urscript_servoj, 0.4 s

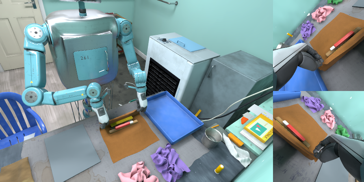R joints 40 21 -65 107 22 -94 66, 394 -59 84, -26 0 -97, 97 0 -26, 0, tips 17 44 122, 24 53 125, 3 52 123. L joints 11 17 -20 116 10 -96 25, 394 189 84, -26 0 -97, -97 0 26, 0, tips 14 -47 122, 23 -52 125, 4 -53 125. Torso joints 388. Base. Camera 945 -253 814, -62 46 -64, 53 84 9
servoj([0.7064, 0.3719, -1.1318, 1.8749, 0.3871, -1.6386, 1.1571]) # right
rq_move(255) # right
set_thumb([0.017, 0.044, 0.122]) # right
set_index([0.024, 0.053, 0.125]) # right
set_middle([0.003, 0.052, 0.123]) # right
servoj([0.1903, 0.2885, -0.3431, 2.0329, 0.1759, -1.6809, 0.4307]) # left
rq_move(255) # left
set_thumb([0.014, -0.047, 0.122]) # left
set_index([0.023, -0.052, 0.125]) # left
set_middle([0.004, -0.053, 0.125]) # left
set_torso([0.388])
set_base([0.000, 0.000, 0.0000])

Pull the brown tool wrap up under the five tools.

servoj([0.7738, 0.2987, -1.0760, 1.6391, 0.5398, -1.6132, 1.0333]) # right
set_thumb([0.019, 0.069, 0.109]) # right
set_index([0.019, 0.035, 0.116]) # right
set_middle([0.004, 0.045, 0.120]) # right
servoj([0.3528, 0.2383, -0.3398, 1.7941, 0.2481, -1.7520, 0.3830]) # left
set_thumb([0.019, -0.070, 0.109]) # left
set_index([0.019, -0.034, 0.116]) # left
set_middle([0.005, -0.044, 0.120]) # left
